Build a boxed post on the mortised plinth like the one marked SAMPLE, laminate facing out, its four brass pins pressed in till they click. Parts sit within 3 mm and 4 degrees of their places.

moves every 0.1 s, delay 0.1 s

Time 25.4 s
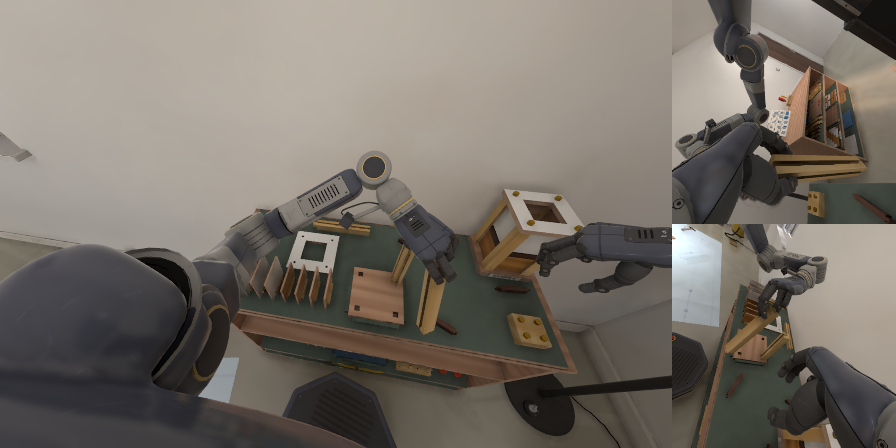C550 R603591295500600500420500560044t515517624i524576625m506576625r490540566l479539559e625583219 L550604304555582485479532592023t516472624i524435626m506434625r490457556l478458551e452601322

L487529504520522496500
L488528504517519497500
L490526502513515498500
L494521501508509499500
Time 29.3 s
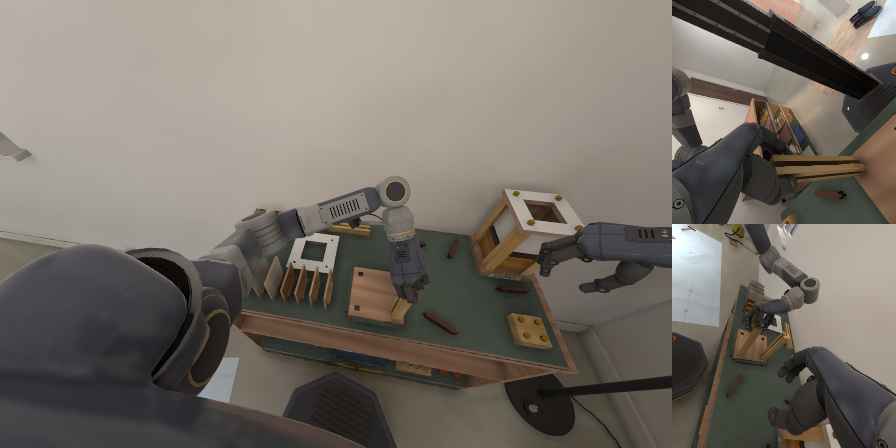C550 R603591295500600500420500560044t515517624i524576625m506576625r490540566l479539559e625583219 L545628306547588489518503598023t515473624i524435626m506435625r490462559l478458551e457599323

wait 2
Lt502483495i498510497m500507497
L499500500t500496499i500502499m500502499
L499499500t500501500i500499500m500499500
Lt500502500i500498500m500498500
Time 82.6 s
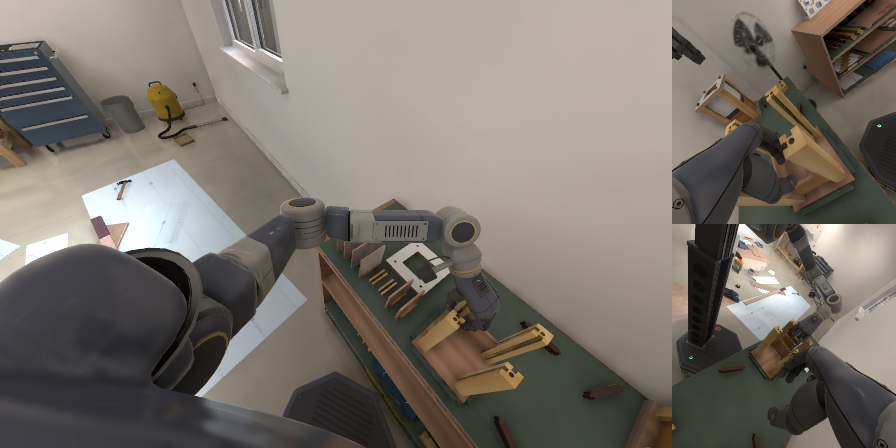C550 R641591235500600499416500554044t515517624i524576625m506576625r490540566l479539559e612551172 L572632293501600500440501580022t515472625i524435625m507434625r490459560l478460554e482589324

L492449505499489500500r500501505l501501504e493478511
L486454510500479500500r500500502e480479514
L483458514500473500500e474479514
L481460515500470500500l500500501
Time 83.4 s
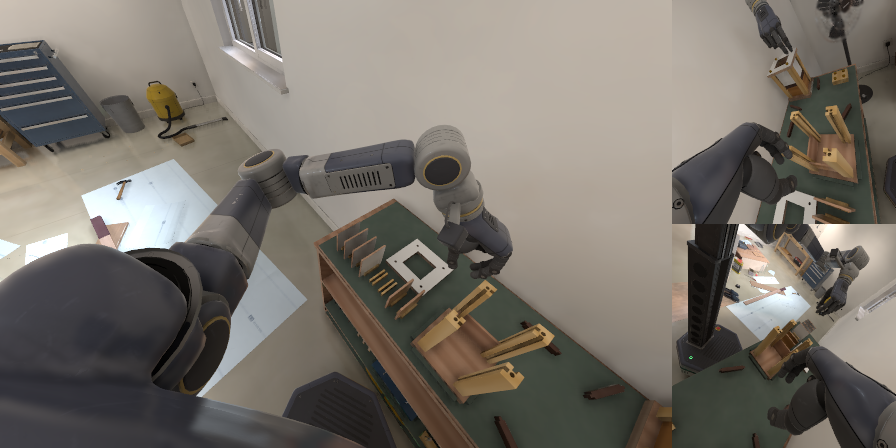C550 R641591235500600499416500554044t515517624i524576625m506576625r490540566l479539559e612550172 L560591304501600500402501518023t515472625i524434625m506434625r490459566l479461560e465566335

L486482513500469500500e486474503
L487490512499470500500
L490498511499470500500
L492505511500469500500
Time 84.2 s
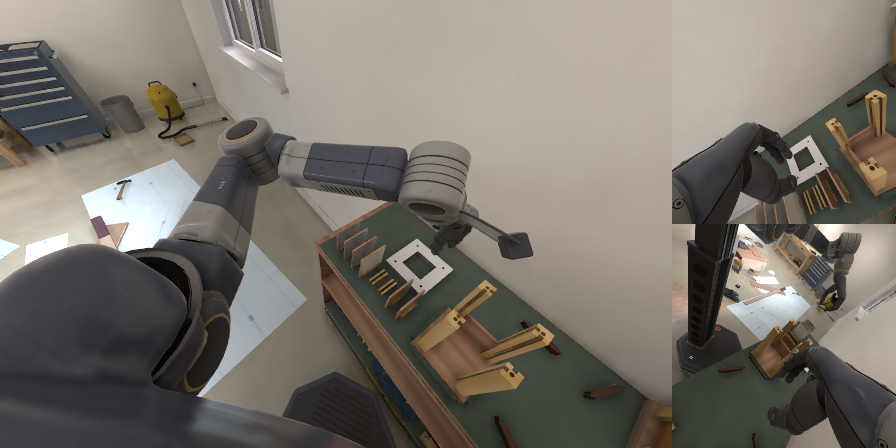C550 R641591235500600499416500554044t515517624i524576625m506576625r490540566l479539559e612550172 L553596314501600500428501431023t515472625i524434625m506434625r490459566l479461560e465555335

L498538507500469500500
L499539507500470500500
L499539507500470500500e527518493
L499539507500469500500e527520491
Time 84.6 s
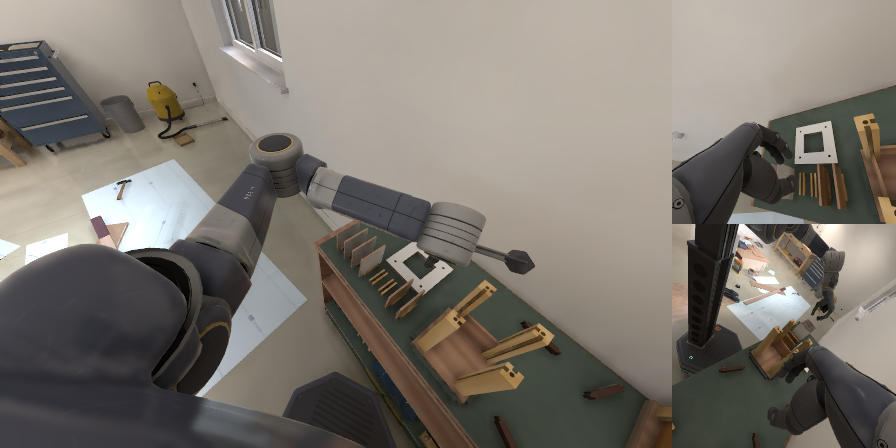C550 R641591235500600499416500554044t515517624i524576625m506576625r490540566l479539559e612550172 L553613317500600500467500406023t515472625i524434625m506434625r490459566l479461560e476562333

L499539507500469500500e525523490
L499539507500470500500e524524488
L499539507500470500500
L499539507500470500500
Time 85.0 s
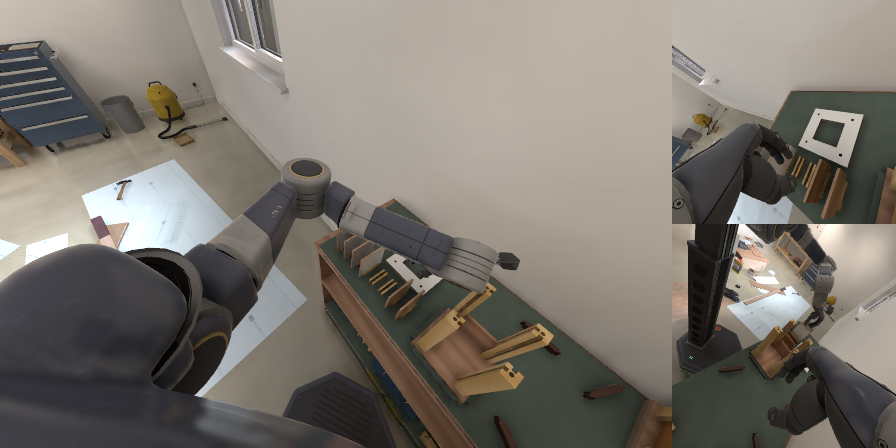C550 R641591235500600499416500554044t515517624i524576625m506576625r490540566l479539559e612551172 L553629320500600500508500400023t515472625i524434625m506434625r490459566l479461560e484570329

L499539507500470499500
L499538507501471499500e517523483
L499537505501478500500e515518484
L499534503500486500500e510517487
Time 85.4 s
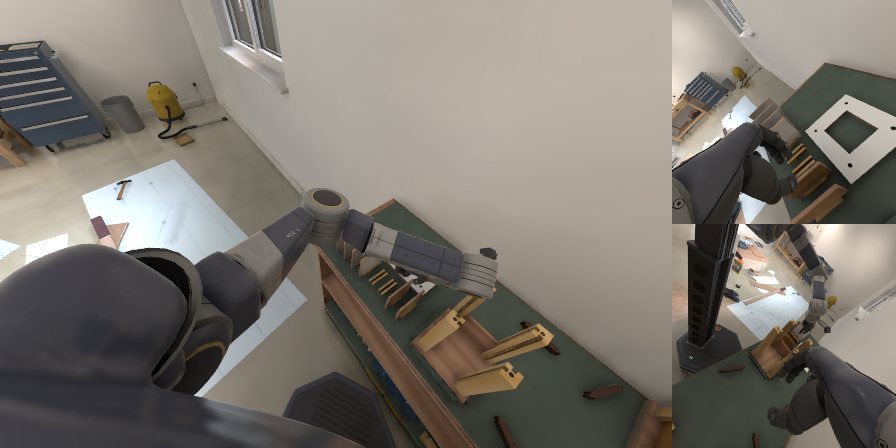C550 R641591235500600499416500554044t515517624i524576625m506576625r490540566l479539559e612550172 L553647324500600500550500414023t515472625i524434625m506434625r490459566l479461560e492582322

L498526502500492500500e506514490
L498516501e503507494
L499507500500500499500
hold
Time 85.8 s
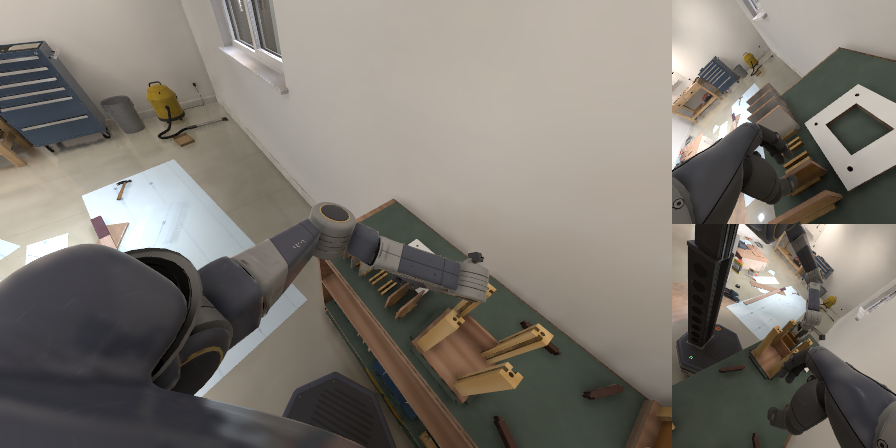C550 R641591235500600499416500554044t515517624i524576625m506576625r490540566l479539559e612550172 L553657325500600500559500419023t515472625i524434625m506434625r490459566l479461560e495588318

hold
L499499499
L499500499t500495500i499504500m500504500
L500507498i499505500
L501514498t500495500i500505500m500505500
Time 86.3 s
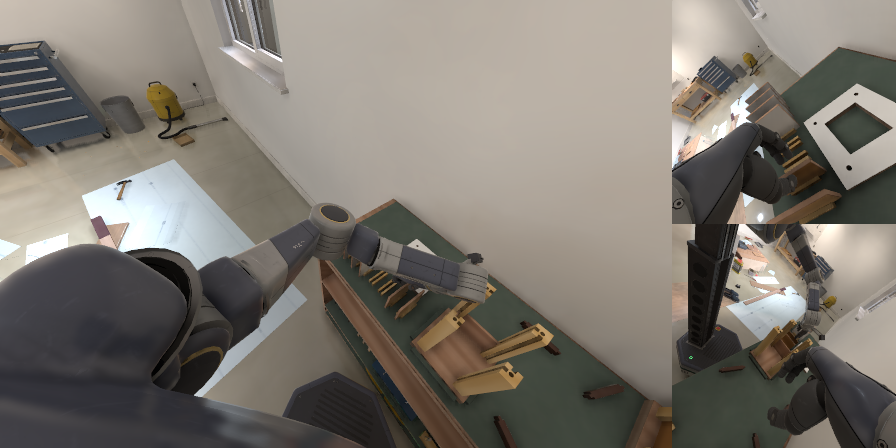C550 R641591235500600499416500554044t515517624i524576625m506576625r490540566l479539559e612551172 L553659324500600500559500419017t515469625i524437625m506437625r490459566l479461560e496589317

L500515498t500495500i500505500m500505500
L499512499t500495500i500505500m500505500
L499507500t500495500i500505500m500505500
Lt500495500i500506500m500505500
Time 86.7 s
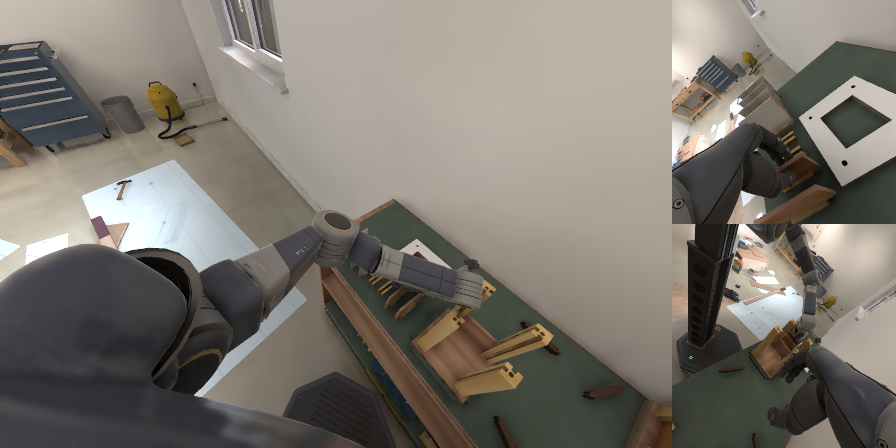C550 R641591235500600499416500554044t515517624i524576625m506576625r490540566l479539559e612551172 L554664324500600500559500419007t515464625i524442626m506442625r490459566l479461560e496591316

Lt500495500i500506500m500505500
Lt500496499i500502499m500501499
Lt501489496i499504498m500503498r500500499l500500499
L499500499499500500500t502483493i498506496m500505496r500500497l501500497
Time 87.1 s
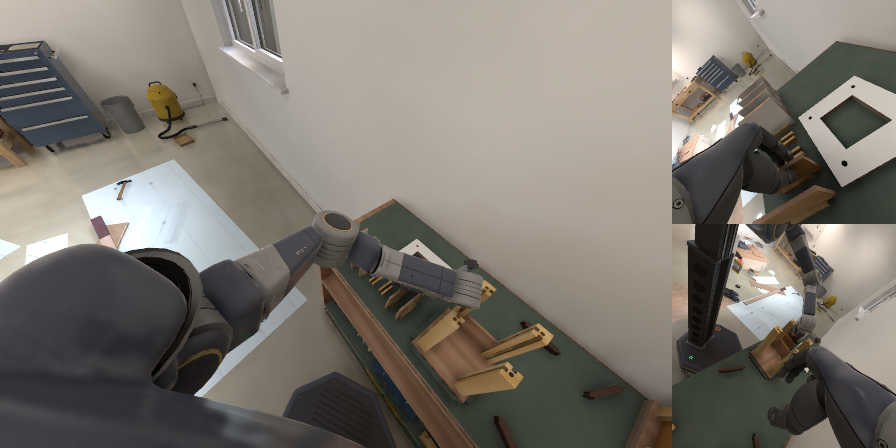C550 R641591235500600499416500554044t515517624i524576625m506576625r490540566l479539559e612551172 L554664324500600500559500419003t515462625i524444626m506444625r490459566l478461560e496592316

Lt502482492i498509496m500508496
Lt502483493i498510496m499509496r500500497
Lr500500497l501499497
L498498499
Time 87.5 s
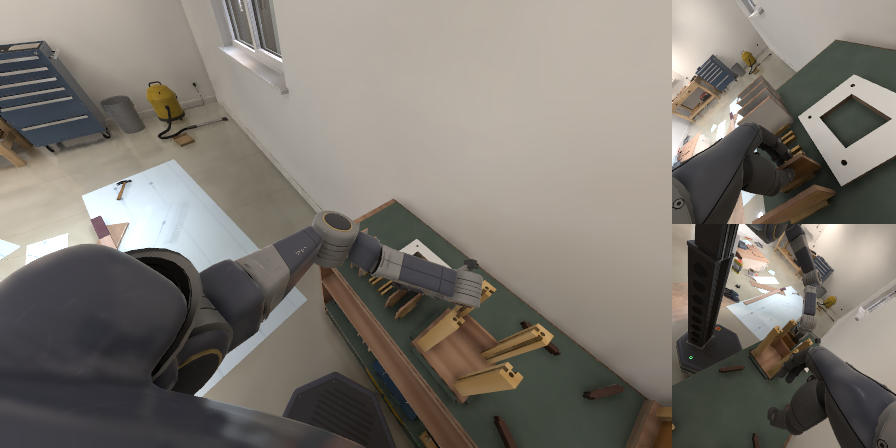C550 R641591235500600499416500554044t515517624i524576625m506576625r490540566l479539559e612550172 L554664324500600499559499419002t515461624i524445625m506444625r490460562l479461556e496592316

L498493499r500500497
L499486500500501500500r500499497l500500498
L499476499500504500500e499488508
L499467498500509500500r500499497l500500498e495482513
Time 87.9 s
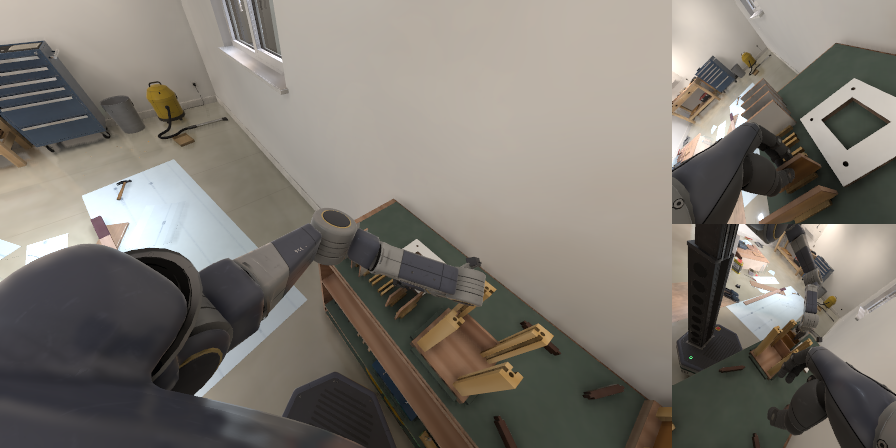C550 R641591235500600499416500554044t515517624i524576625m506576625r490540566l479539559e612550172 L554658324500600499556499417002t515461624i524445625m506444625r490459559l479460553e495589318

L499459497500517500500e491478516
L500453494500525500500e487474518
L504452487500529500500r499499499l500499499e490472515
L508454480500529500500e496473510
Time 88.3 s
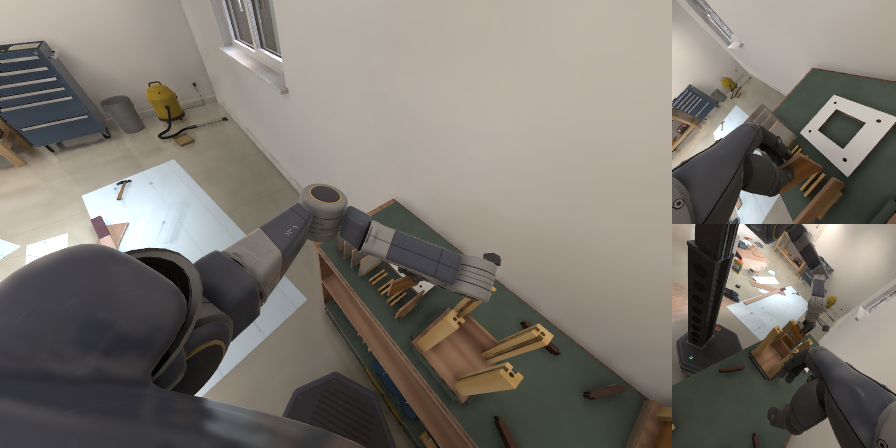C550 R641591235500600499416500554044t515517624i524576625m506576625r490540566l479539559e612550172 L554641322500600500530500405002t515461624i524445625m506444625r490459557l479460552e491581323

L512456475500529500500e502474505
L515457471500529500500e504473503
L515458469500528500500
L515458469500528500500
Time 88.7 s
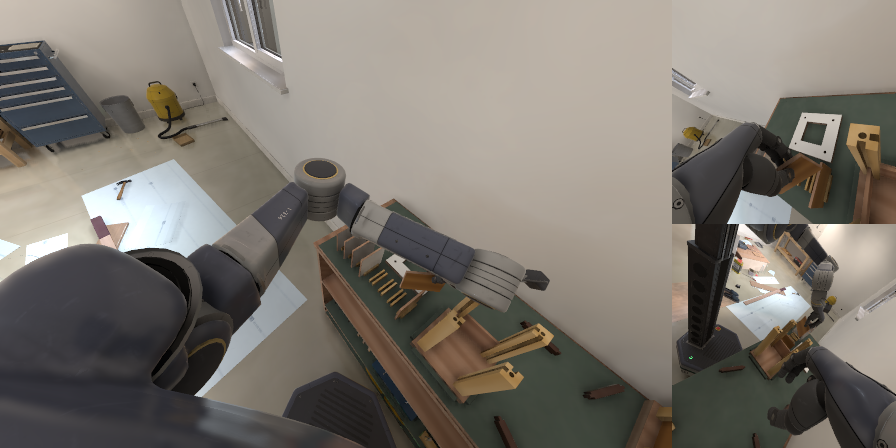C550 R641591235500600499416500554044t515517624i524576625m506576625r490540566l479539559e612550172 L562619309500600500480500402002t515461624i524445625m506444625r490458556l478459551e492566327

L515458469500528500500
Re501501501 L514458469499529500500e505476498
L514459467499528500500e505476497
L514463464500527500500
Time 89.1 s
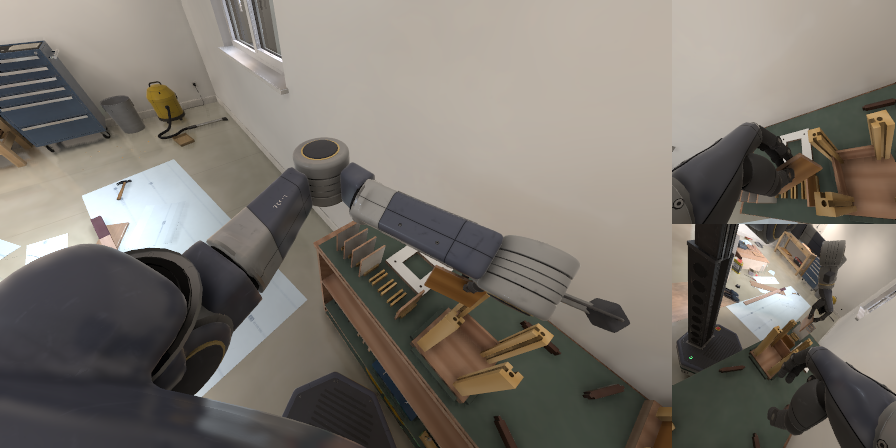C550 R641591235500600499416500554044t515517624i524576625m506576625r490540566l479539559e612551172 L568603297499600500445500417002t515461624i524445625m506444625r490458556l478459551e493558326

L511476457500522500500
L508490452500517499500
L505502457500511499500e520501486
L502510467499506500500e516502488
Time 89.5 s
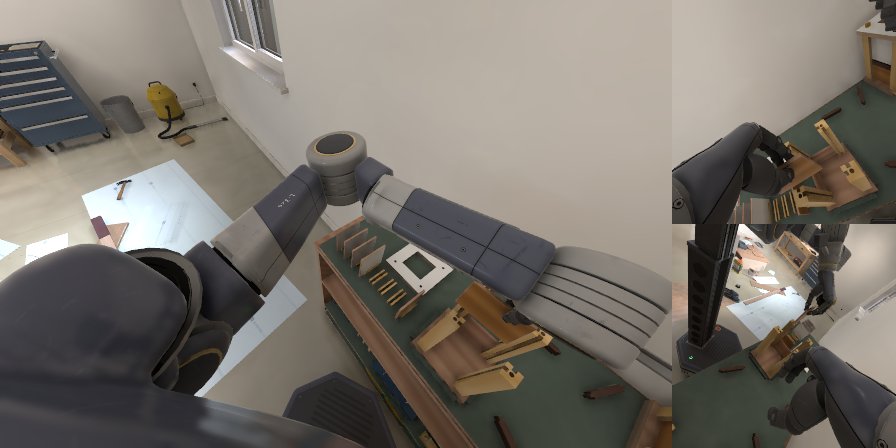C550 R641591235500600499416500554044t515517624i524576625m506576625r490540566l479539559e612551172 L573595278500600500422500438002t515461624i524445625m506444625r490458556l478459551e500553322

L500513481499503500500
L499512493
L498507499
L498502500500500500500
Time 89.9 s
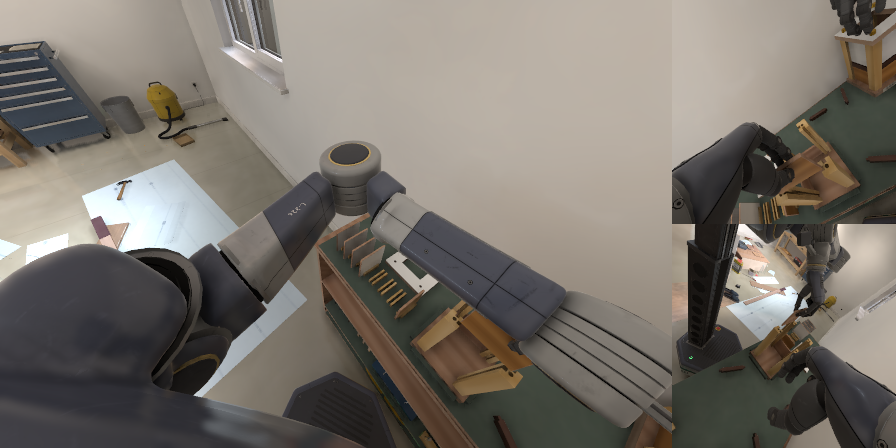C550 R641591235500600499416500554044t515517624i524576625m506576625r490540566l479539559e612551172 L574600271500600500419500441002t515461624i524445625m506444625r490458556l478459551e505556318

hold
hold
hold
L499501499501500499500
L499504499503499499500
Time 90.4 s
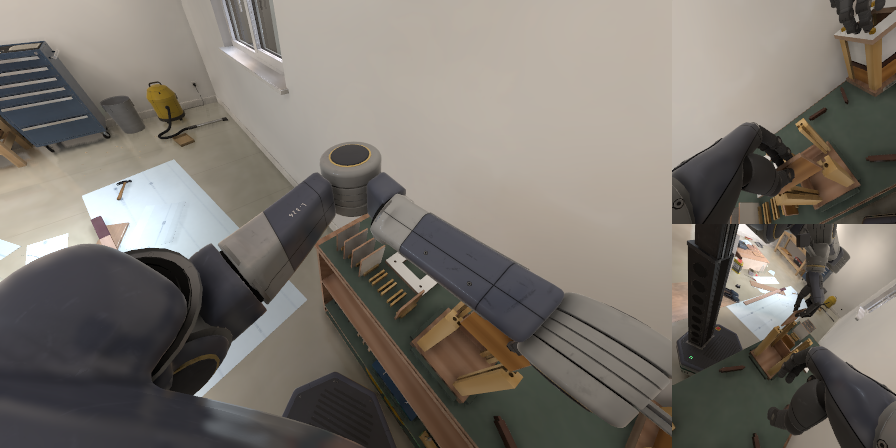C550 R641591235500600499416500554044t515517624i524576625m506576625r490540566l479539559e612551172 L574600271500600500419499441002t515461624i524445625m506444625r490458556l478459551e505556318

L499505499
L499505500502499500500
L499505499
L499504499
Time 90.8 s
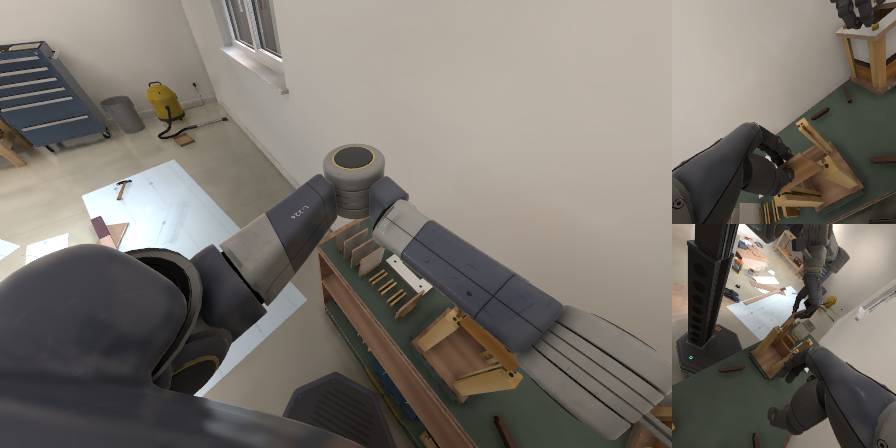C550 R641591235500600499416500554044t515517624i524576625m506576625r490540566l479539559e612551172 L574603271500600503420502440002t515461624i524445625m506444625r490458556l478459551e507556317

L498504499
L498503500
L498502500
hold
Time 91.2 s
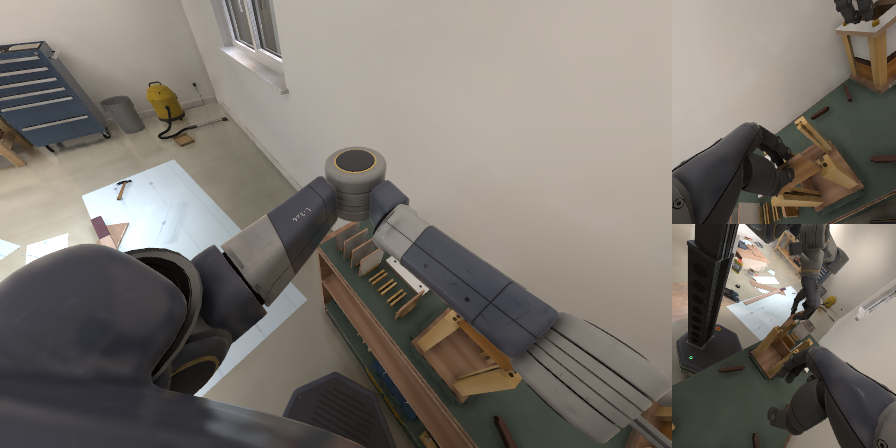C550 R641591235500600499416500554044t515517624i524576625m506576625r490540566l479539559e612551172 L574604271500600503420502440002t515461624i524445625m506444625r490458556l478459551e506557317

hold
L499500499
L499506499
L498514499
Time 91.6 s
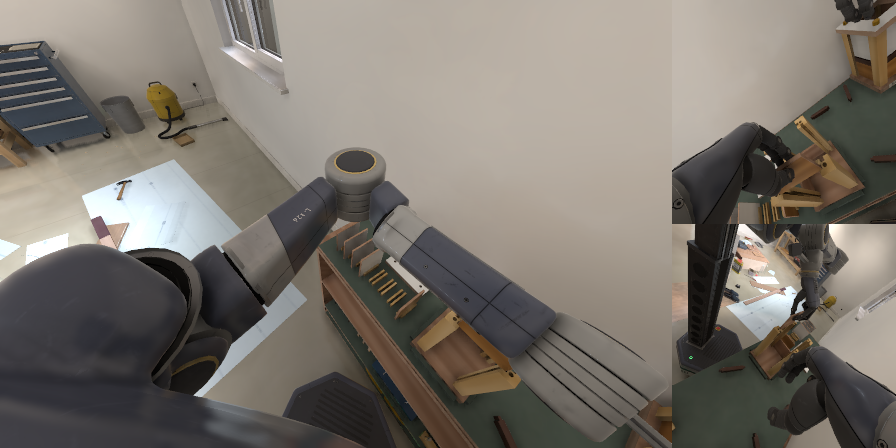C550 R641591235500600499416500554044t515517624i524576625m506576625r490540566l479539559e612551172 L575605271500600503420502440002t515461624i524445625m506444625r490458556l478459551e506557317

L498524500t502483494i497510496r500499499l500499499e499510501
L498533500499501499500e498514501
L498537500e497518502
L498539500499500499500e497521501
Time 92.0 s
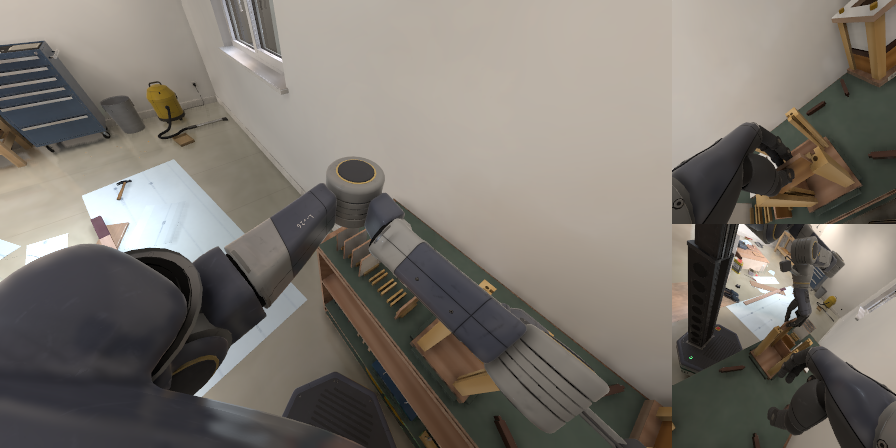C550 R641591235500600499416500554044t515517624i524576625m506576625r490540566l479539559e612551172 L574617271501600503419502441002t515461624i524445625m505445625r490457556l478458551e506562317

L498539500499500499500e498523498
L498539499e498521498
L498540499e499519497
L499539499e500520495
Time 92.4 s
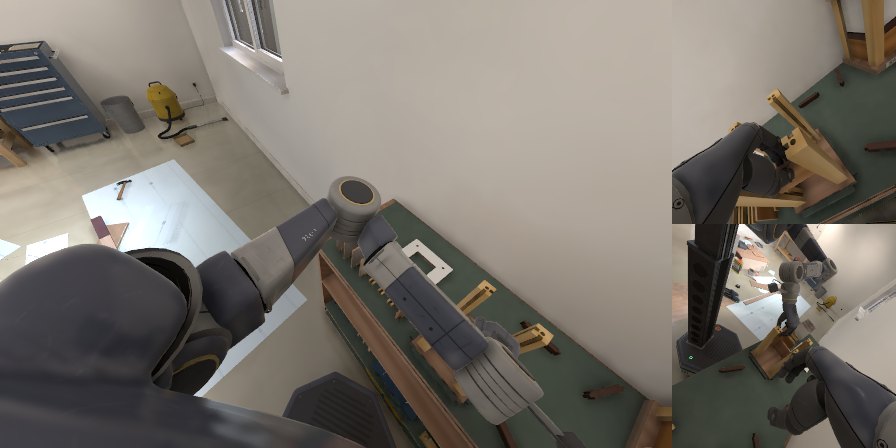C550 R641591235500600499416500554044t515517624i524576625m506576625r490540566l479539559e612551172 L574638271501600501419502441002t515461624i524445625m505445625r490457556l478458551e505574317

L499538500e500520494
L499537500e499519494
L498530499e500515494
L498521499e500511495
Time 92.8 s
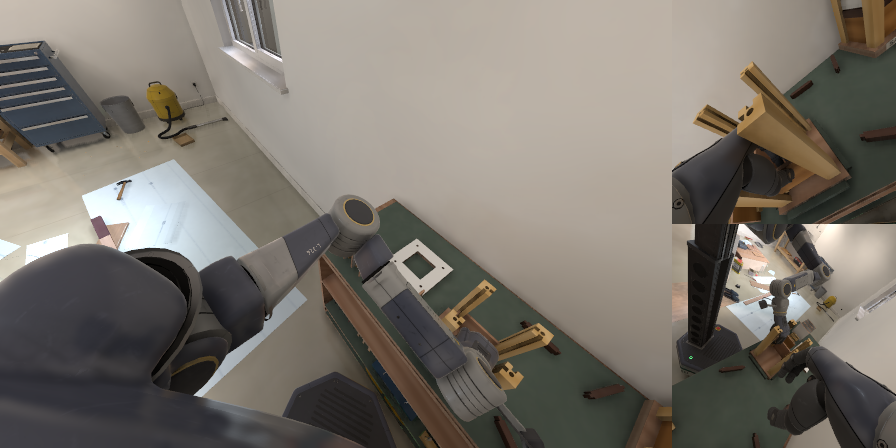C550 R641591235500600499416500554044t515517624i524576625m506576625r490540566l479539559e612551172 L574653271501600501419502441002t515461624i524445625m505445625r490457556l478458551e505580315

L499514500e500507497
L499509500
hold
hold
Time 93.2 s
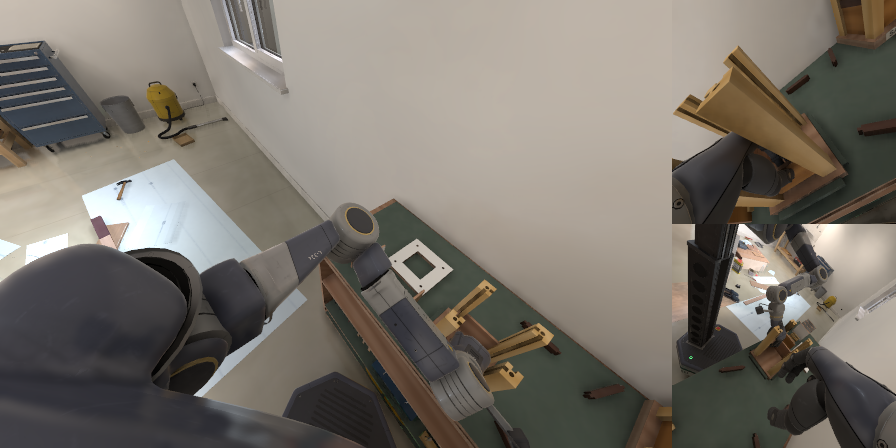C550 R641591235500600499416500554044t515517624i524576625m506576625r490540566l479539559e612551172 L574658271502600502419502441002t515461624i524445625m505445625r490457556l478458551e505584313

Lt501487496i498508498m500506497
L499498500t500496499i499503499m500502499
L499493500t500501500i500499500m500499500
L499485500t500502500i500498500m500498500
L498473499t500503500i500496500m500497500e501486505
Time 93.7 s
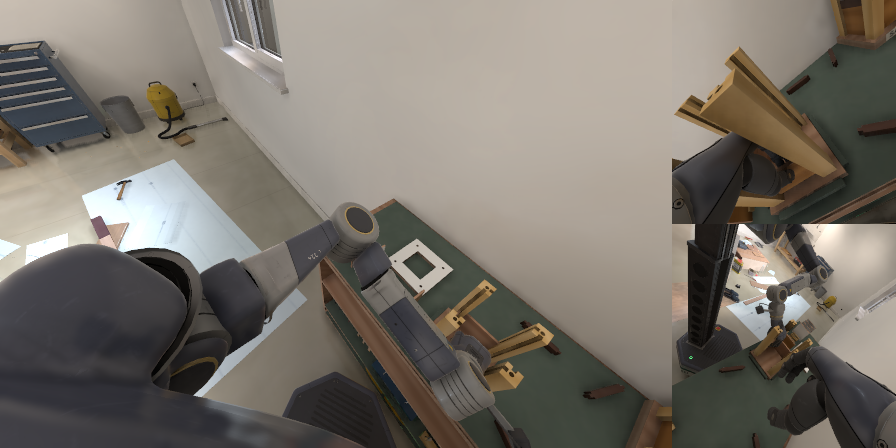C550 R641591235500600499416500554044t515517624i524576625m506576625r490540566l479539559e612551172 L574657271502600501419502441004t515463625i523444626m506444625r490457556l478458551e505583313

L498461499t500504500i500496500m500496500e502480506
L499451499t500508500i500492500m500492500r500502504l500502504e502477506
L499447499r500501504l500501503e502474506
L499445500r500502507l501502506e502471505
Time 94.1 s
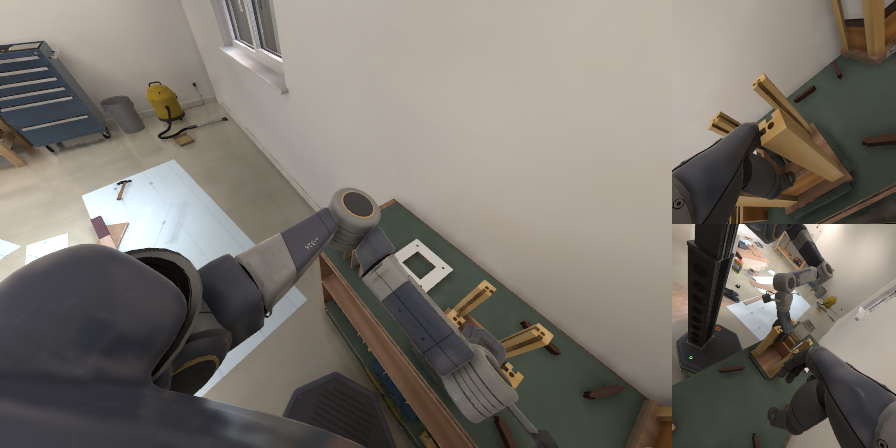C550 R641591235500600499416500554044t515517624i524576625m506576625r490540566l479539559e612551172 L574641271502600501419502441013t514467625i523439626m506439625r490457556l478458551e505576316

L498445502500501500500m501498500l501501502e499471506
L496449512500507500500r500500504l501502503e486475514
L494455524500514501500r500500502l501501503e470477525
L492459534499519501500r500500502e460481528
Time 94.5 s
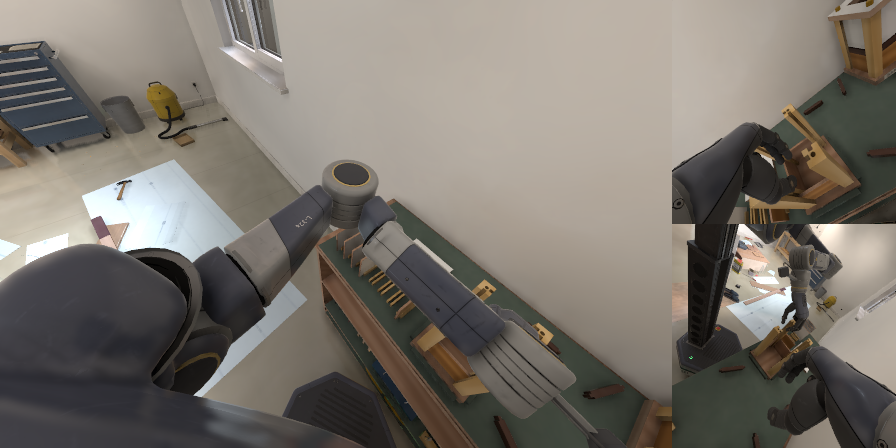C550 R641591235500600499416500554044t515517624i524576625m506576625r490540566l479539559e612551172 L574617273502600502417503445022t514472625i523435626m506434625r490459563l478461556e502564321

Re501500501 L491461538499522500500r500500502e453486526
L490466539500524500500r500500502l500500501
L488475539501527501500
L487491535500529501500
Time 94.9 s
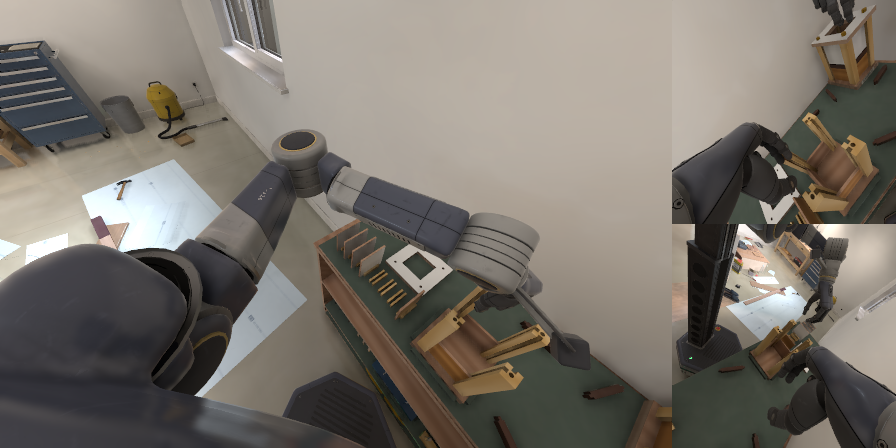C550 R641591235500600499416500554044t515517624i524576625m506576625r490540566l479539559e612551172 L571601289501600500403501474023t514472625i523435626m507434625r490459565l479461559e482557331

L485511529500530500500
L484530521500529500500
L484544515500528500500e480536499
L484551511501527500500e486535496
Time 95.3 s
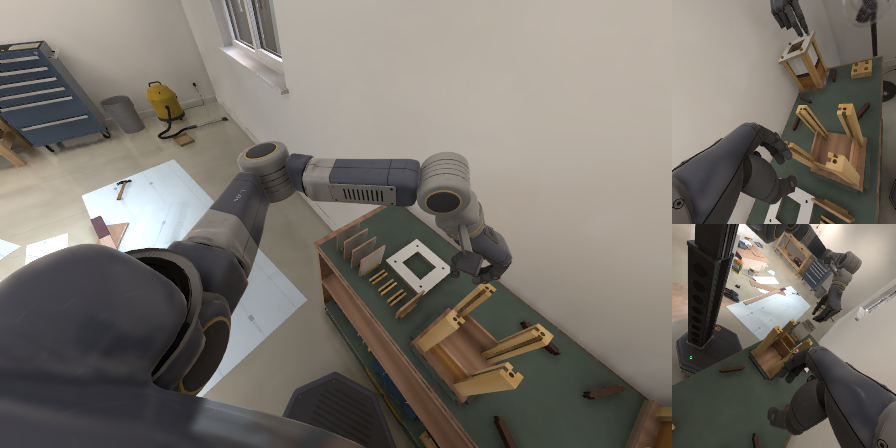C550 R641591235500600499416500554044t515517624i524576625m506576625r490540566l479539559e612551172 L565604302501600500402501518023t514472625i523435626m507434625r490459566l479461559e466567334

L485552508501526500500e491535493
L485552507501525501500e496533491
L485553508501524501500e499529491
L485552508500524500500e503525491
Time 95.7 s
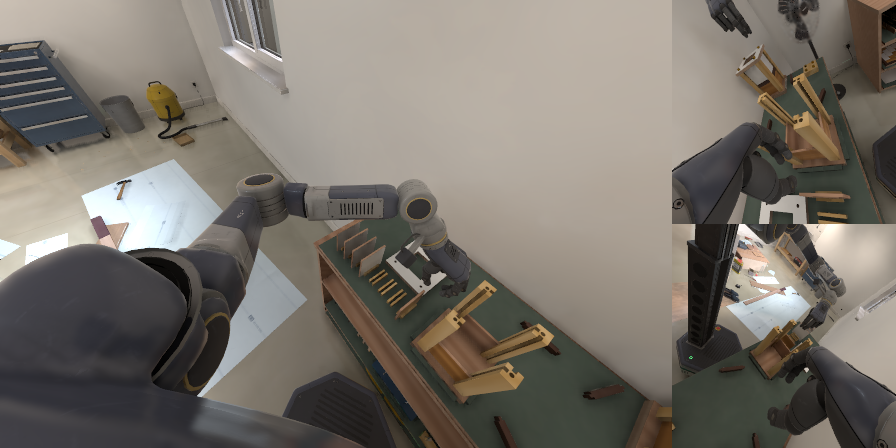C550 R641591235500600499416500554044t515517624i524576625m506576625r490540566l479539559e612551172 L558627307500600500416500554023t514472625i523435626m507434625r490459566l479461559e462582332

L486550507500523500500e506522490
L490543505501517500500e508517491
L493535502501510500500e507513493
L496525501501505500500
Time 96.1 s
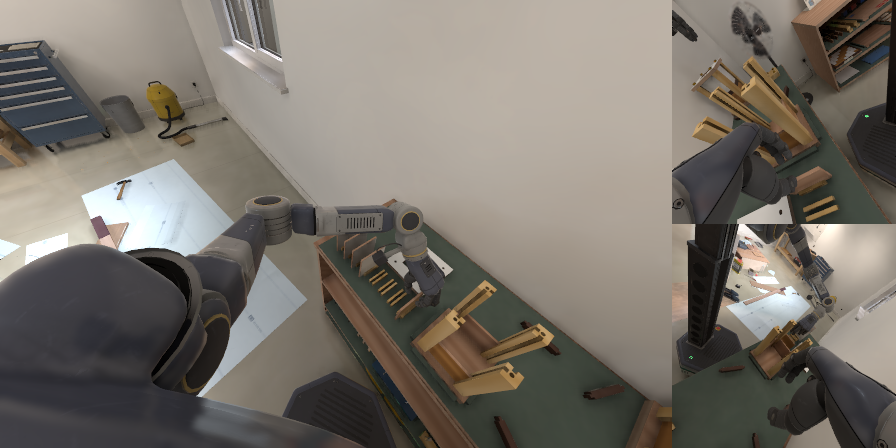C550 R641591235500600499416500554044t515517624i524576625m506576625r490540566l479539559e612551172 L553649310499600499437500578023t514472625i523435626m507434625r490459566l479461559e463592327

L498516500
L499507500
L499501500500500500500
hold
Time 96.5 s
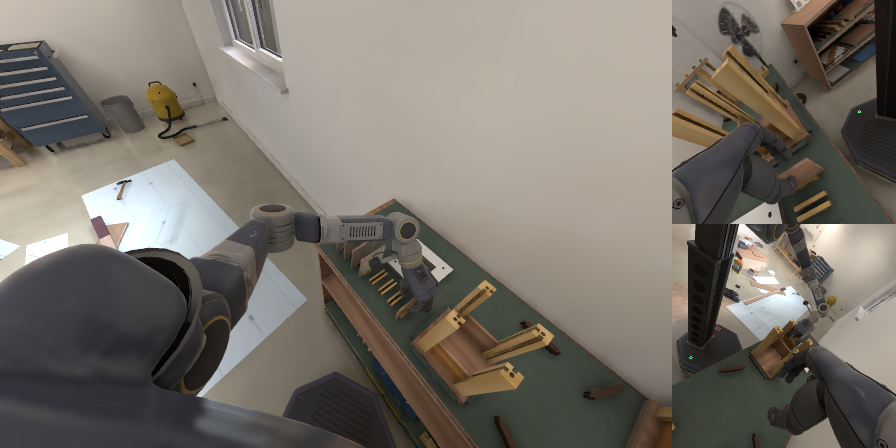C550 R641591235500600499416500554044t515517624i524576625m506576625r490540566l479539559e612551172 L552657310499600500441499581023t514472625i523435626m507434625r490459566l479461559e464595326

hold
L499507499500500499500t501494500i500506500m500505500
L500515500
L500516500t500494500i500506500m500505500
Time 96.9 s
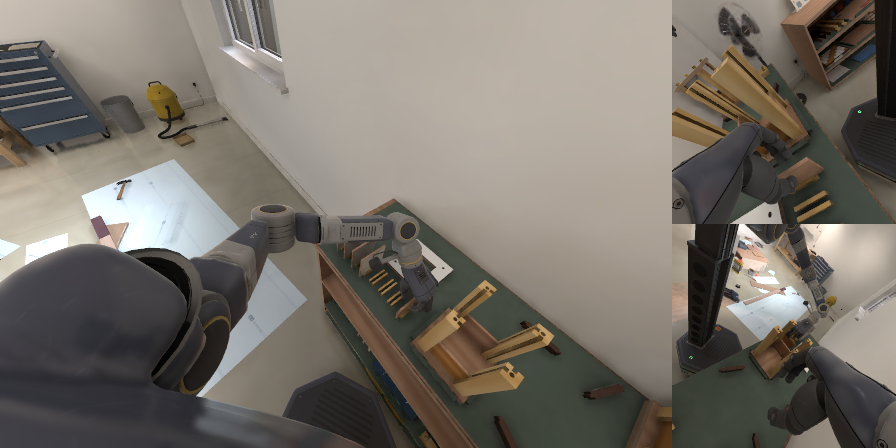C550 R641591235500600499416500554044t515517624i524576625m506576625r490540566l479539559e612551172 L552658310500600500441500581021t515471625i523436626m507435625r490459566l479461559e465596325

L500512499t500495500i500506500m500505500
L499506499t500495500i500506500m500505500
Lt500495500i500506500m500505500
L498500500t500494500i500506500m500505500
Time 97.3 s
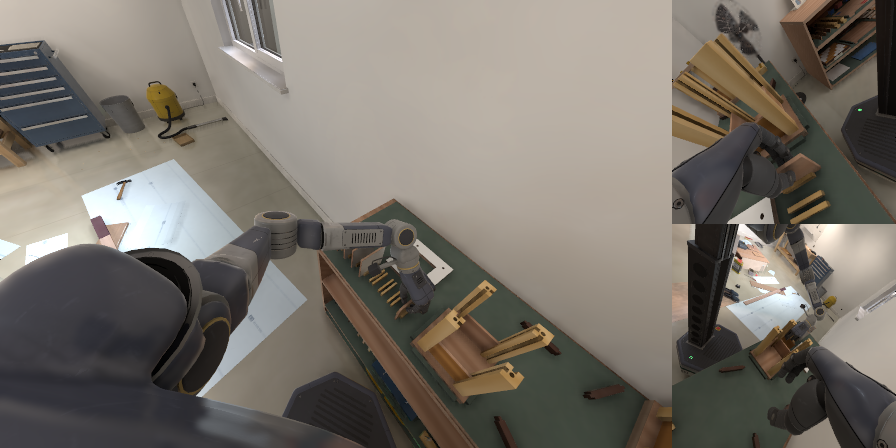C550 R641591235500600499416500554044t515517624i524576625m506576625r490540566l479539559e612551172 L553664310500600500441500581007t515464625i524443626m507442625r490459566l479461559e466599324

Lt500500499i500502499m500505500
Lt500495498i499505498m500501499
Lt501488496i498507497m499503498r500500498l500499499
Lt502480494i498509497m499505497r500500497l501500497
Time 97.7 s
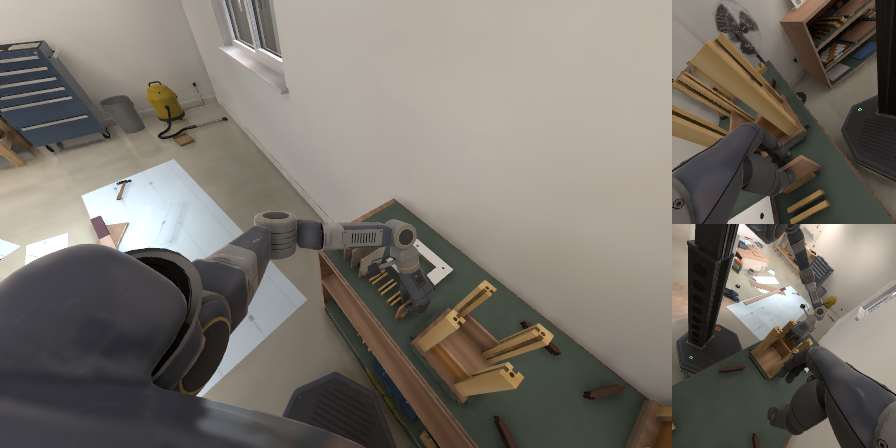C550 R641591235500600499416500554044t515517624i524576625m506576625r490540566l479539559e612551172 L553664310500600500441500581004t515465625i524446626m507446626r490459566l479461559e466599324

Lt502479492i498510496m499507496l501499497
Lt502481493i498511496r500500497
L499498499r500500497l501499498
L499492499l500500498
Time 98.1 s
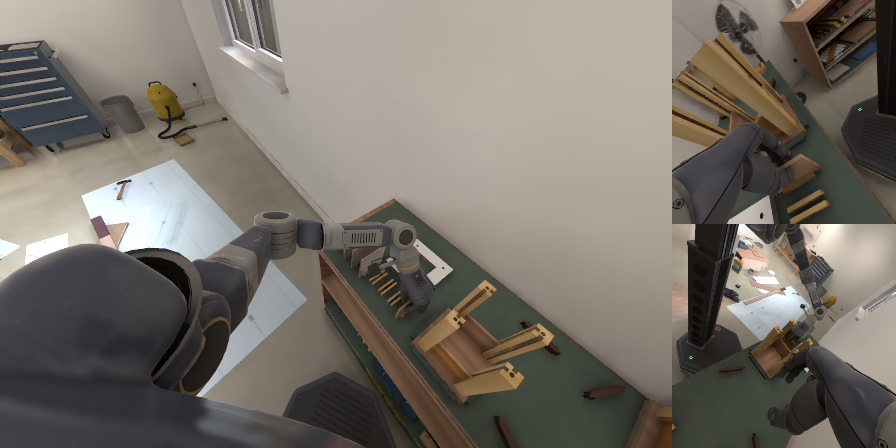C550 R641591235500600499416500554044t515517624i524576625m506576625r490540566l479539559e612551172 L553664310500600500441500581002t515462625i525446626m506445625r490459563l479461556e465599324

L499484500r500500497l500500498e500491505
L499473500e499486508
L499463500r500499497l500499498e498484509
L499453501e498480511
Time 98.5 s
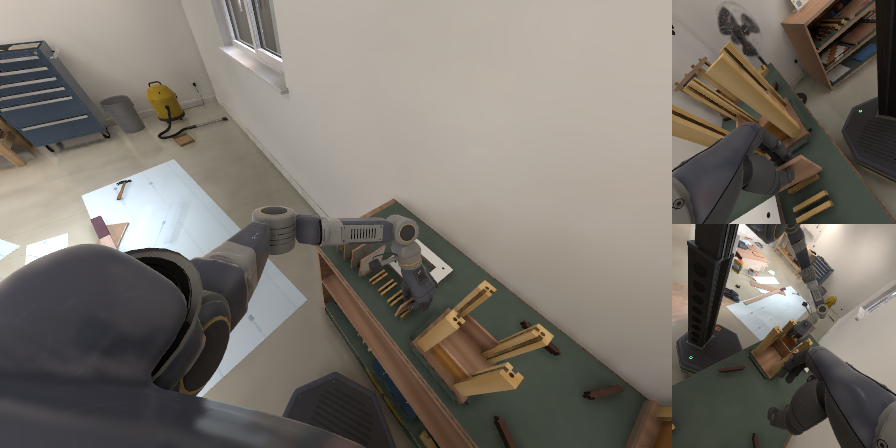C550 R641591235500600499416500554044t515517624i524576625m506576625r490540566l479539559e612551172 L553655310500600500441500581002t515462625i525446626m506444625r490459560l479460554e464594327

L499445501e499475512
L499442501m499508496r500499498l500499498e501474511
L499442500e503474509
L501443498e506472508
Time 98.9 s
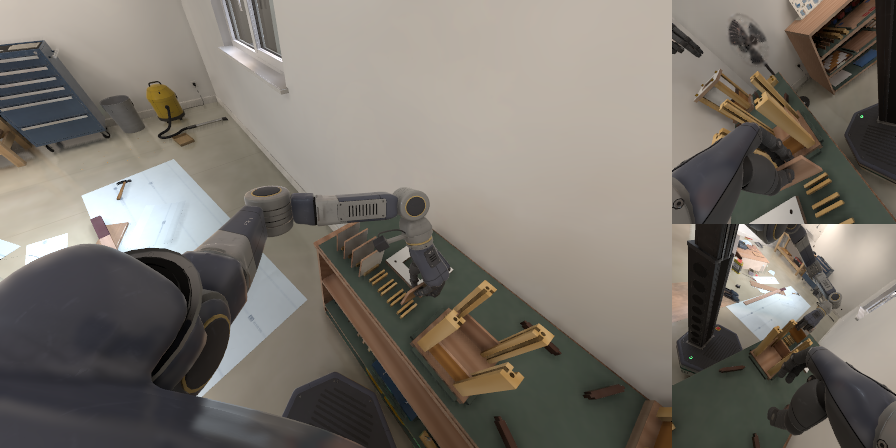C550 R641591235500600499416500554044t515517624i524576625m506576625r490540566l479539559e612551172 L553634311500600500441500581002t515462625i525446626m506444625r490458558l478459552e464585330

L505444494e512472506
L512447485e517472504
L518453476e524472501
L525463468t504482493i496511495r499499499
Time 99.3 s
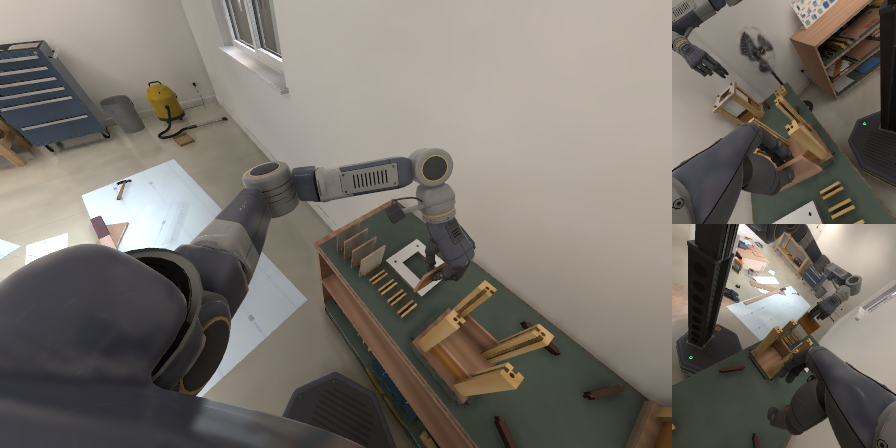C550 R641591235500600499416500554044t515517624i524576625m506576625r490540566l479539559e612551172 L557607306500600500441500581002t514462625i525446626m506444625r490458556l478459551e471569333

L530473462
L533484457
L534491456500500499500e541490484
L534495455e541488481
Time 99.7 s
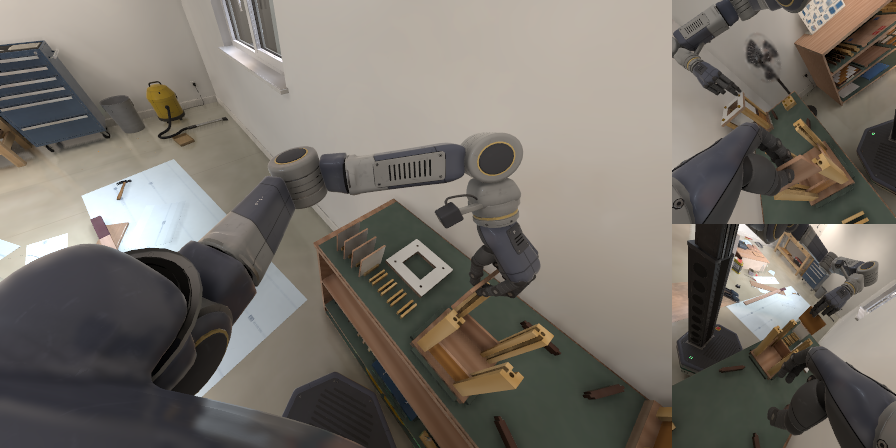C550 R641591235500600499416500554044t515517624i524576625m506576625r490540566l479539559e612551172 L569597292499600500441500581002t514462624i523446626m505445625r490457556l478459551e484565330

L533496456e539492478
L528499461e534495478
L523503469
L513509482
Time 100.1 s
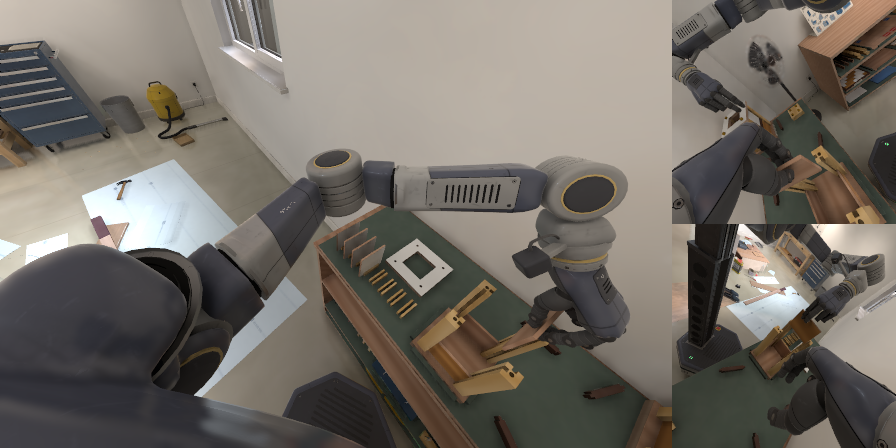C550 R641591235500600499416500554044t515517624i524576625m506576625r490540566l479539559e612551172 L586596272500600500441500581002t514462624i523446626m505445625r489457556l478459551e503561319

L504512493
L499508498
hold
hold
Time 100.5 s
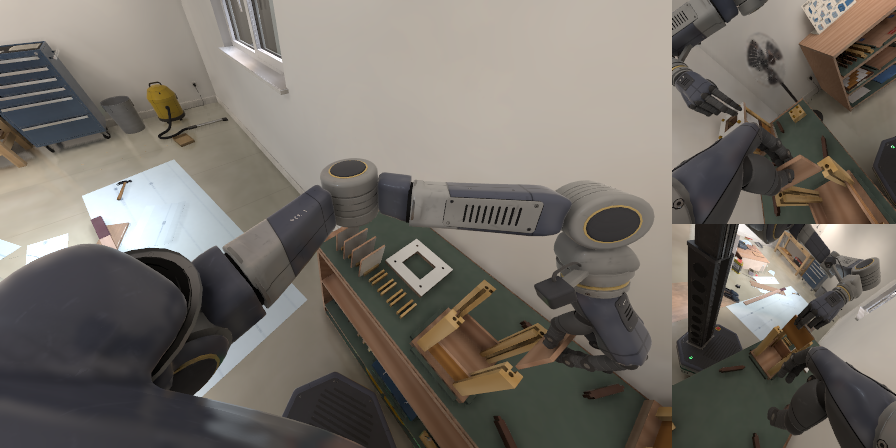C550 R641591235500600499416500554044t515517624i524576625m506576625r490540566l479539559e612551172 L589600268500600500441500581002t514462624i523446626m505445625r489457556l478459551e505563318

hold
hold
L498501499500498499500
L498504499500496499500
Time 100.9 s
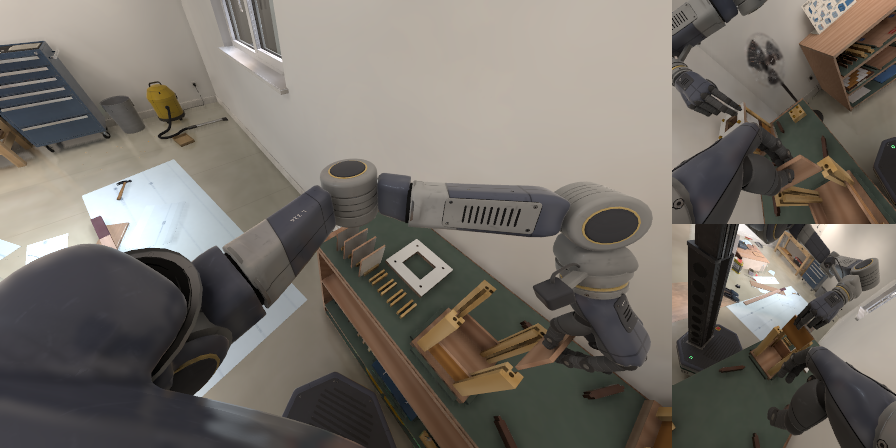C550 R641591235500600499416500554044t515517624i524576625m506576625r490540566l479539559e612551172 L589600268500600500441500581002t514462624i523446626m505445625r489457556l478459551e505563318

L498505500500496499500
L499505500499497500500
L499505499499498500500
L499504499
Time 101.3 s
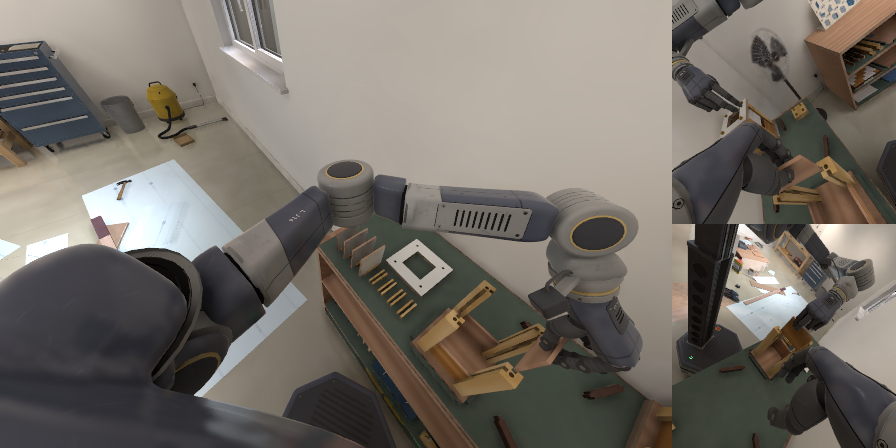C550 R641591235500600499416500554044t515517624i524576625m506576625r490540566l479539559e612551172 L589602268501600499437501578002t514462624i523446626m505445625r489457556l478459551e504564319

L498504500
L498503500
L498502499
hold
